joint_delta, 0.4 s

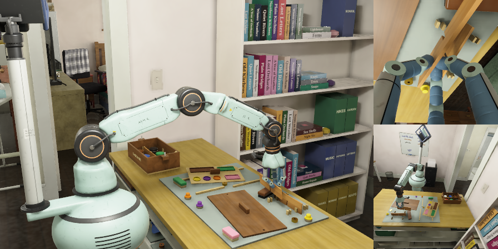R joints 102 66 53 9 55 -10, -159 -702 908, 0 -15 -99, -10 -98 15, 1, tips 0 -11 147, 6 4 146, -5 4 146. Torso joints 304. Base. Camera -1311 254 1586, 87 -42 -28, -43 -90 -1

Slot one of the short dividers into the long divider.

R424393684499427658510t500518490i481488485m521487484 B500500500
